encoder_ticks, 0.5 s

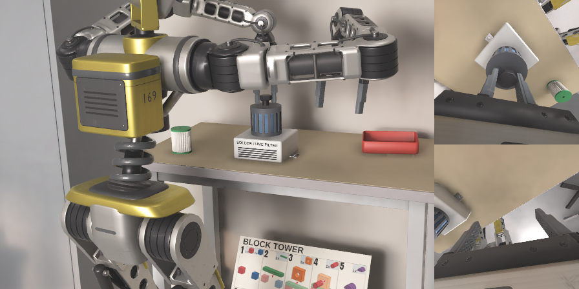R joints 101 74 -90 109 -75 105 -127, 358 -340 1019, -17 5 -98, -26 -97 0, 110. L joints 117 -9 -113 74 -55 74 111, 414 -105 1008, 0 0 -100, -62 78 0, 34. Torso joints 403. Base. Camera -1139 -943 1373, 81 52 -27, 53 -85 -4
3194,2885,1030,3293,1190,3245,604,110,3381,1947,766,2889,1417,2894,3309,34,403,0,0,2048

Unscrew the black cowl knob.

3194,2886,1030,3294,1190,3245,604,110,3389,1943,759,2887,1428,2891,3369,46,403,0,0,2048
